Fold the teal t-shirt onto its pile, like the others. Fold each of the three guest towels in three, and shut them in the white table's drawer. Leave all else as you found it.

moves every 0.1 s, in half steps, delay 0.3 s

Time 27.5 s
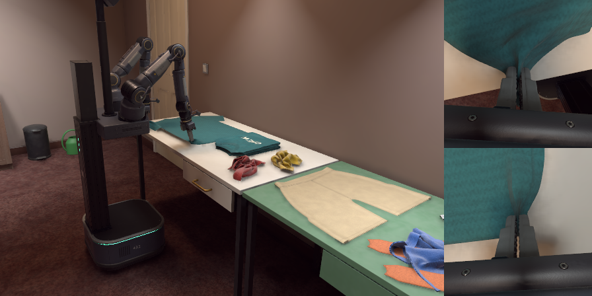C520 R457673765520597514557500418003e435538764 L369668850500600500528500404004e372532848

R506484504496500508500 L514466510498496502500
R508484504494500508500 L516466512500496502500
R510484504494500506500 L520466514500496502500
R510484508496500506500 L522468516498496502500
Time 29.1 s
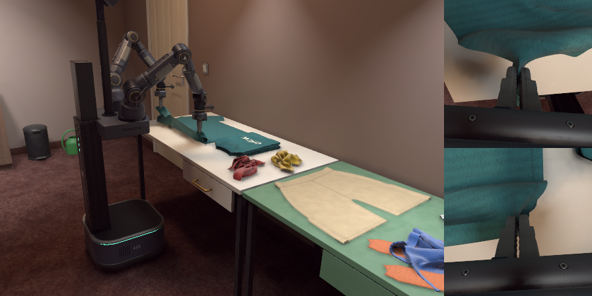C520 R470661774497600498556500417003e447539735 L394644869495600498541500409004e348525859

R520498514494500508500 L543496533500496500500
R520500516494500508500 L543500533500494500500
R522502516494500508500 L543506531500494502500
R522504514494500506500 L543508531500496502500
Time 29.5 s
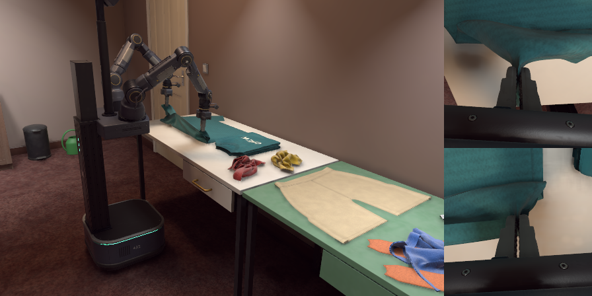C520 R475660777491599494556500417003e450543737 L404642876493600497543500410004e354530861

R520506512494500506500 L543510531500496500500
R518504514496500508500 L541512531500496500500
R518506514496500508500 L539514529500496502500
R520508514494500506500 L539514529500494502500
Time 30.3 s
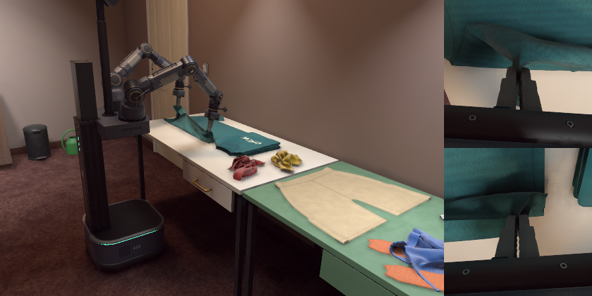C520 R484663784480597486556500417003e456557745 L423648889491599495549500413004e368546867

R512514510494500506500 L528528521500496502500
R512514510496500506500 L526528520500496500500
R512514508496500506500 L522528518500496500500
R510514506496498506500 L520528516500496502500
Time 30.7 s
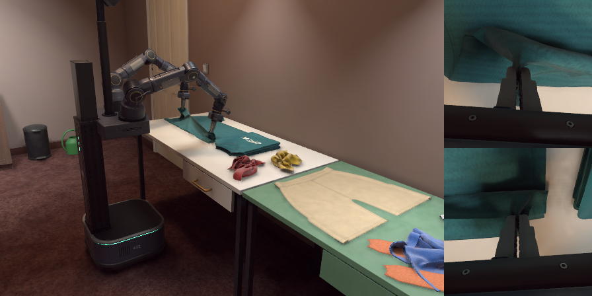C520 R488666786474595482556500417003e457566750 L431654895490599494552500415004e375557868

R508514506494498506500 L518530516500496502500
R506514504494500506500 L516530514500496500500
R506514504496500506500 L514530510500496500500
R506512502496500504500 L510526508
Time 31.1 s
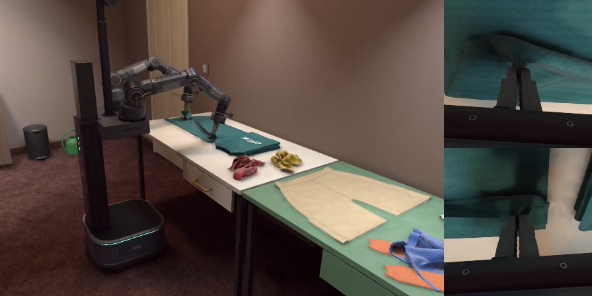C520 R490669788469593479556500417003e458575755 L436661898489599493555500416004e380568868

R502508500498500502500 L506516504500498500500
hold
hold
hold
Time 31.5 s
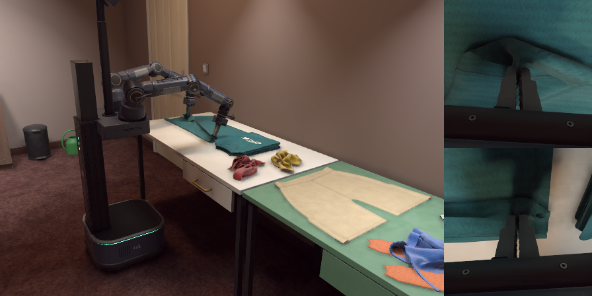C520 R492672789466591476556500417003e458582758 L438666900488599492556500417004e383575868

hold
L498498500
hold
R496498496
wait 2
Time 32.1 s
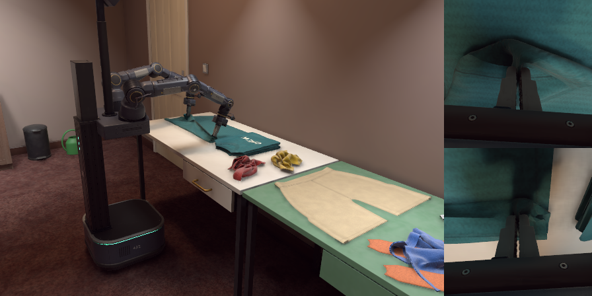C520 R492672789466591477556500417003e458582758 L438666900489599492556500417004e383576868

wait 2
R494492496 L494484496
R492486494 L490472492
R490482492502500498500 L486464490
R488484490 L484466488
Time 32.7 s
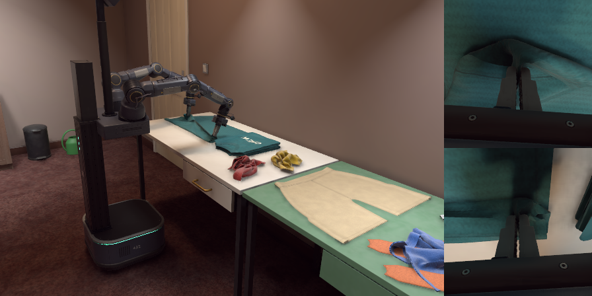C520 R492672789466591477556500417003e458581757 L438666900489599492556500417004e383575868

R490484490 L484466488
R490484492500500498500 L482466488
R488484492 L480466486
R486484490502500498500 L478466484
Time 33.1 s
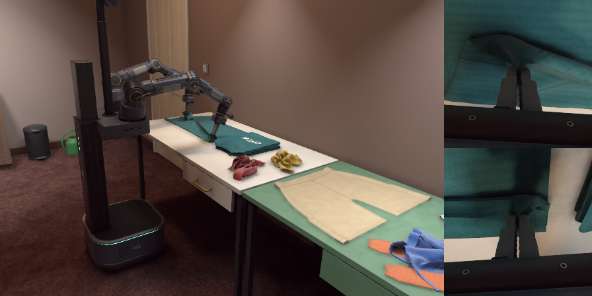C520 R490669787466591477556500417003e458576755 L436660899489599492556500417004e380568868

R486486488502500498500 L478470482
R486486488502500498500 L476472482
R486488490502500496500 L474474482
R486490490502500496500 L472474481502500500500
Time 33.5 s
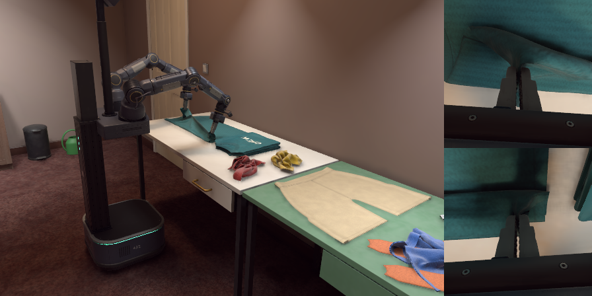C520 R487666786468592478556500417003e458569752 L432652895489599492556500417004e375557868

R486490488504498494500 L470478479502500498500
R484490488504498494500 L466478477502500498500
R482490488504500494500 L462478475502500498500
R482492488504500494500 L460480473502500498500
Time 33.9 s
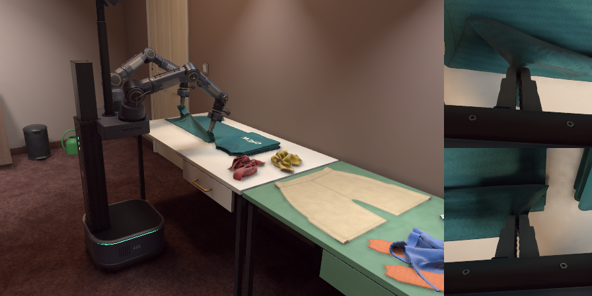C520 R485664784470593479556500417003e457564750 L427647892489599493556500417004e371550867

R484492486506500492500 L458484473502500496500
R482494486506500492500 L460488473
R482498486504500494500 L460494473502498498500
R480502484504500494500 L457502471
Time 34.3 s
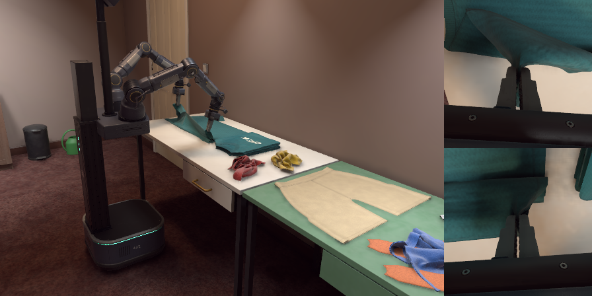C520 R481662781475595483556500417003e455555745 L418643886491599495556501417004e362538864

R478504484 L455510469500500500500
R478506484502500496500 L455518469
R482508486502500496500e500494486 L464522477
R488508490502500498500 L476522484
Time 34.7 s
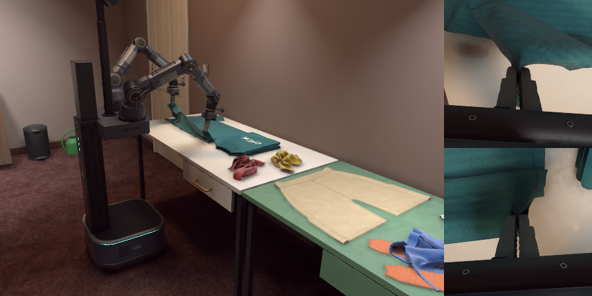C520 R477662778480597486556500417003e453550742 L409643880493600496556500417004e357532862

R498508498498500504500 L494522496496500506500
R506506506492500512500 L510520508492500510500
R516506512488500514500 L524520518492500512500
R520506514488500514500 L534520523492500512500
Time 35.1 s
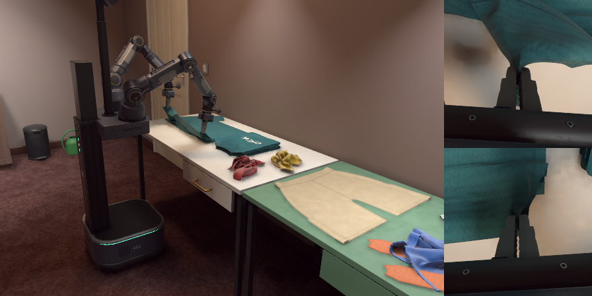C520 R474664776481597487556500417003e454550740 L402648875492600495556500417004e357533862

R520506514490500514500 L536518525492500510500e540558523
R520506514490500514500 L534520523494498510500
R518506512492500512500 L530522521494498510500
R514508510492500510500 L526522518494500510500
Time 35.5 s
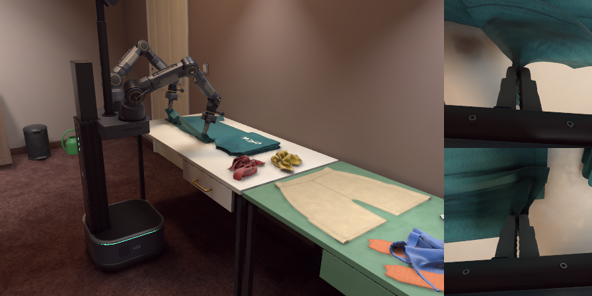C520 R477666779471593480556500417003e457560746 L409652880483598489556500417004e365543867

R512510506492500510500 L522522516494500508500
R510512506494500508500 L520522514494500508500
R508512506494500508500 L518522514494500508500
R508510506494500508500 L518522514496500508500
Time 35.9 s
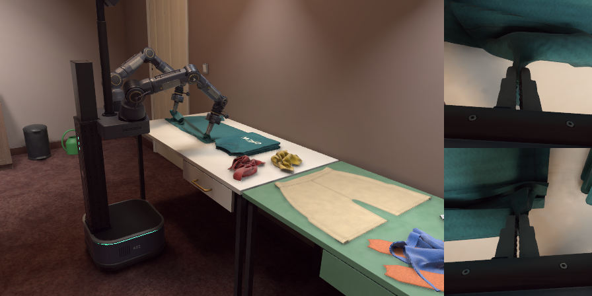C520 R481667781463589475556500417003e458568750 L415656884476596484556500417004e371552868

R508512506494500508500 L516524512496500508500
R506512504496500506500 L516522510496500506500
R504512502496498506500 L514522510496500506500
R502510502496498506500 L510520508496500506500
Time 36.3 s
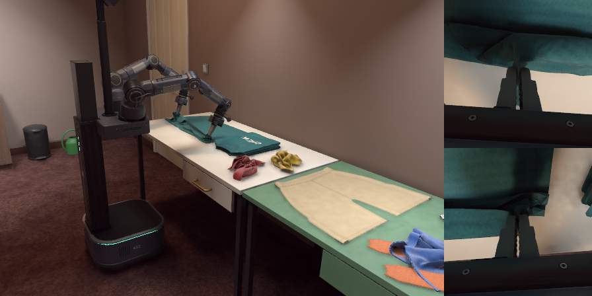C520 R484670783457585471556500417003e459579755 L420662887470593480556500417004e378564869

R500506502 L506512504
R498502500498500500500
R498498496
hold
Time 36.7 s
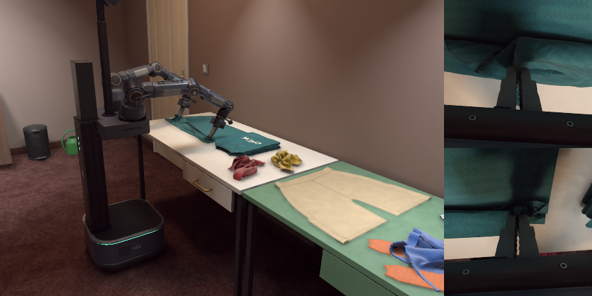C520 R485673784453582468556500417003e458589760 L423667889465591477556500417004e383577868

R498498498 L498498500
hold
R496496498502500498500 L494490498502498498500
R494490496504500496500 L490474494504498494500
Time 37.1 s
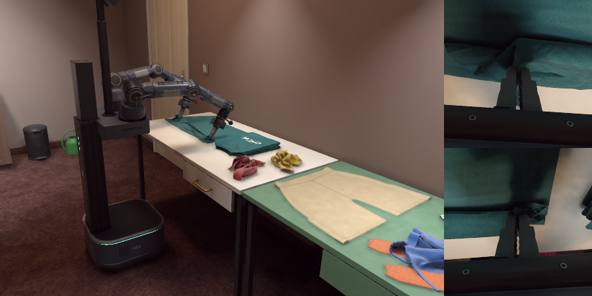C520 R485673784452582467556500417003e457590760 L423667890465591477556500417004e383578868

R492482494504500494500 L486462490506500492500
R490482492504500494500 L484458488506500492500
R490482492506500494500 L482458486506500490500
R490482494506500492500 L480458486508500490500
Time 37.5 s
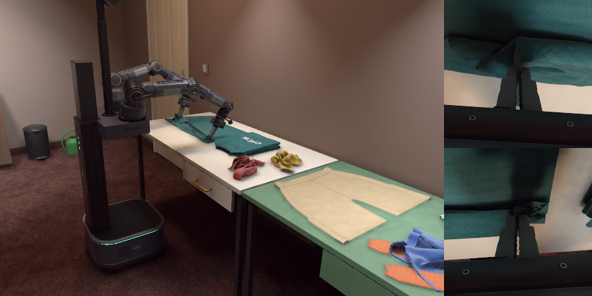C520 R485672784454583468556500417003e458587759 L422664889468592478556500417004e382573869

R490484494506500492500 L478460484508500490500
R490484492506500492500 L474462484508500488500
R488484490506500492500 L474466482508498488500
R486486490506500492500 L472470481508498488500
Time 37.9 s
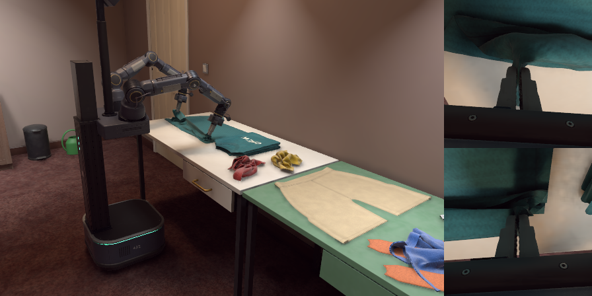C520 R483668783459587472556500417003e458574754 L418654886476596484556500417004e373554868

R486488490506502492500 L470476479508500490500
R486488490508502490500 L466480477508500490500
R486490488508500488500 L464482475506500490500
R484490486508500488500 L459484471506500490500
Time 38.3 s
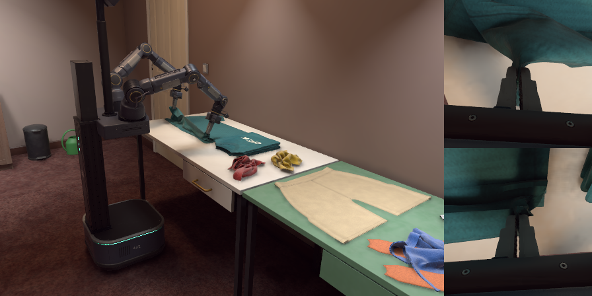C520 R480666781464590476556500417003e458567750 L413648883484598489557500418004e366543866

R482492486508500488500 L455486469506500492500
R480492486508500488500 L453486465508500490500
R480492486510500488500 L451490465508500490500
R482494486510500486500 L451492465506500490500
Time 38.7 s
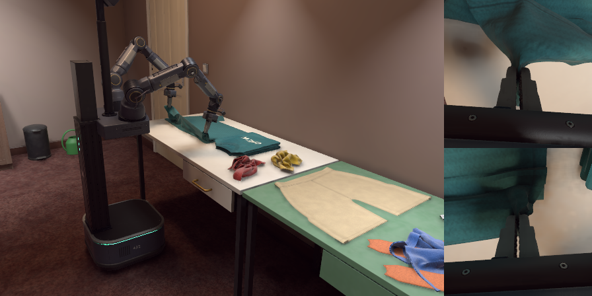C520 R477664779472594481556500417003e456557745 L404645877492599494556500417004e357533863

R480498484508500488500 L451498465504498494500
R476500484508500490500 L447508463502498498500
R476504482506500490500 L447520461e484492494
R476508482506500492500 L445528459500500500500
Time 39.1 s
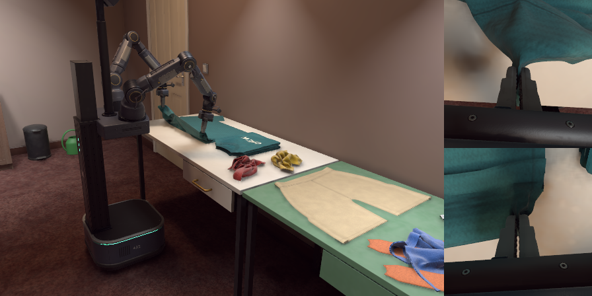C520 R472663776483598489556500417003e452547739 L392643868499600500556500417004e346523856

R478508486506500492500 L449532463
R486508488506500490500 L463530471
R494506494502500496500 L482526486498500504500
R502502502496500506500 L506516506496500508500
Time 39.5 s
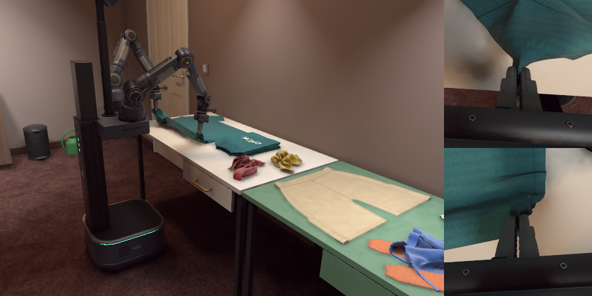C520 R467664772489599493556500417003e450542737 L381649860500600500556500417004e344522855

R512502510492500510500 L526510522492500510500
R520500516492500512500 L541508535490500512500
R524500518492500512500 L547508541492500512500
R526500516492500512500 L551508543492500512500
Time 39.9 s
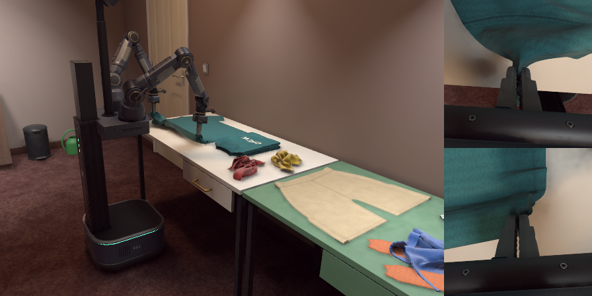C520 R467665772489599493556500417003e450543737 L381653860496600498556500417004e348524856

R524502516490500512500 L547510539490500514500
R520502514490500514500 L541512533490500516500
R516504512490500514500 L539512529490500516500
R516506508490500514500 L537512529490498516500
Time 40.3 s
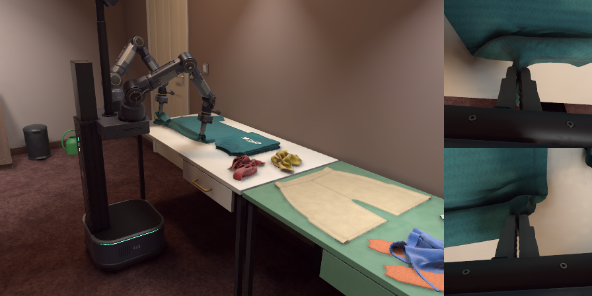C520 R474666777478596485556500417003e454552742 L393656870484598489556500417004e357535865

R516506510490500514500 L535514529488498516500
R514506510490498514500 L534514527488500514500
R514508510490498512500 L532514525490500514500
R512508508490500512500 L530516525492500514500
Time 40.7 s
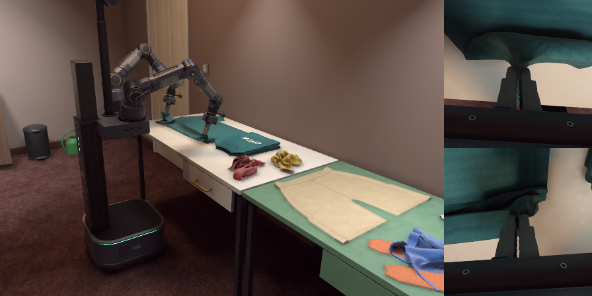C520 R478667779467592479556501417003e457562747 L402659876472594481557500418004e366547869

R512508508492500512500 L530516523492500512500
R512510508492500510500 L530516521492500510500
R512512508492500510500 L526516522494500510500
R510512506492500510500 L526518522494500510500
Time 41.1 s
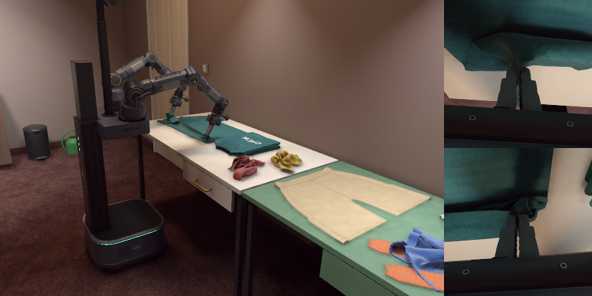C520 R481669781458586472556501417003e458573753 L409662882462589474556500417004e375562870

R510512506492500510500 L524518520494500510500
R508512506494500508500 L522516518494500510500
R502510504496500506500 L516512512496500506500
hold
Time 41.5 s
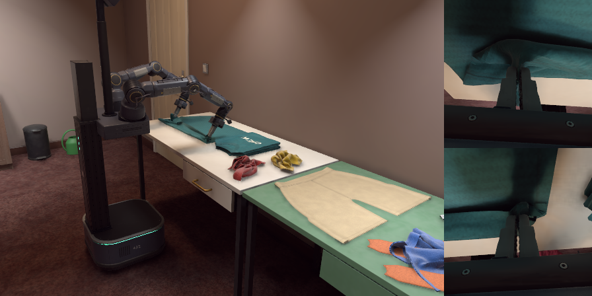C520 R484672783451581467556500417003e458588759 L415666886455584469556500417004e383579869

hold
R498496496
hold
hold
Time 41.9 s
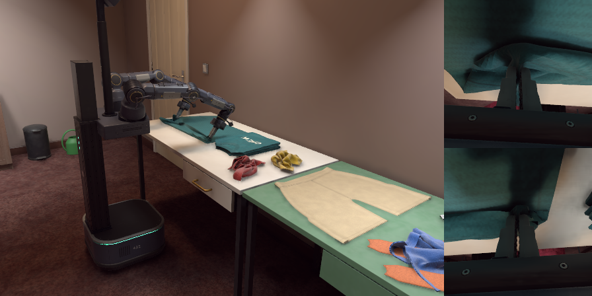C520 R485673784449579466556500417003e456594762 L418668888453582468556500417004e385588867

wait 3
R498500498 L506500504504500498500
R500500500 L514500510506500494500
R500500500500498500500 L520502512508500490500
R498500500 L522502514508500488500
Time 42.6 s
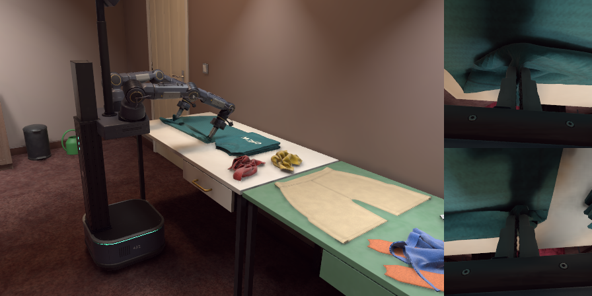C520 R485673784449579466556500417003e456594762 L418668888453582468556500417004e385588867

R498502500 L522502516508500488500
R498502500 L522502514508498488500
R500500500 L520502512508498490500
R498500500498500500500 L516500510508500492500
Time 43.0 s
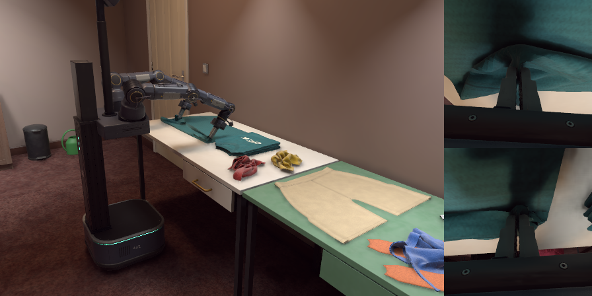C520 R485674785449579466556500417003e455597763 L423669891459587472556500417004e386590866

L508500506506500494500
hold
hold
hold
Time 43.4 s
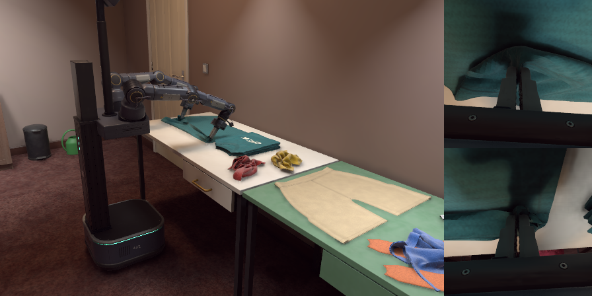C520 R486674785449579465556500417003e454600764 L428670894466591477556500417004e387589866

hold
hold
R496498496 L496496498
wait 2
R496498496
hold
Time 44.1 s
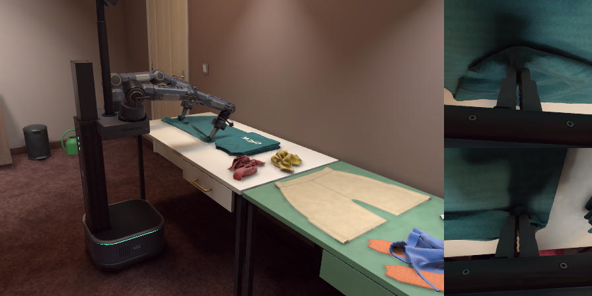C520 R486674785449579465556500417003e454600764 L428670894466591477557500418004e386589866

hold
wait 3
R496498498500498500516 L498498498500500500515
R496498498500498500540 L500498500500500500539
R498496498 L500496500
